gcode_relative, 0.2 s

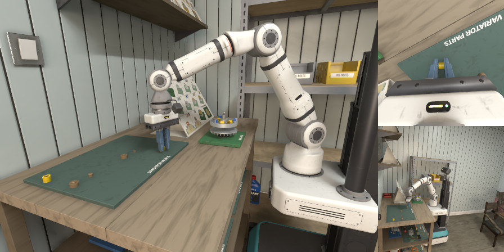R 530 319 871, -1 0 -100, 37 93 -1, 14. Base. Camera 199 888 1117, 37 -89 -26, -93 -38 -2

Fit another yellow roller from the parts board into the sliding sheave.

G91 G1 X0.0 Y0.0 Z0.0 A0.0 B0.0 C0.0 S12.1
